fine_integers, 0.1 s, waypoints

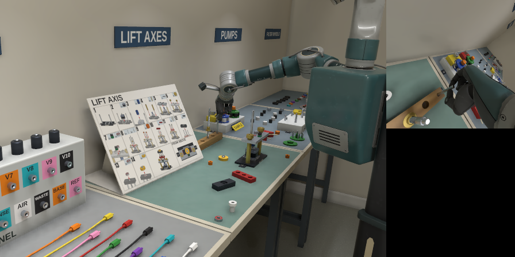R 739 -121 87, 6 -4 -100, 82 -57 7, 0, tips 18 36 106, 19 54 108, 7 44 68, -9 40 61, -20 39 55. Base. Camera -512 930 504, 78 -57 -27, -58 -81 5
73943,-12103,8659,27228,14317,539,0,1790,3584,10588,1910,5366,10780,676,4379,6816,-939,3991,6086,-2042,3931,5484,0,0,0

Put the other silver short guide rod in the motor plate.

73943,-12103,8859,27296,14348,519,13,1850,4045,10333,2004,4821,10498,676,4380,6514,-993,4002,5818,-2055,3930,5355,16,-81,-8
